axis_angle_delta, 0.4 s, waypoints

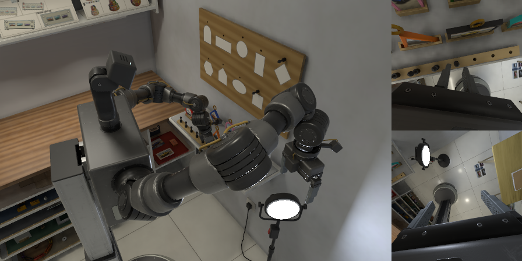R 501 -383 520, 0 0 -100, 0 -100 0, 110. L 551 299 79, 31 -6 -95, -20 -98 -1, 28. Base. Camera 30 -828 1209, 27 72 -63, 93 -37 -3

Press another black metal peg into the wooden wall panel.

right position: 0.0 0.0 0.0
left position: 1.1 -0.2 -3.6; rotation: 0.72 0.42 -0.55 0.1; gripper: 2.4
base: 0.0 0.0 0.0
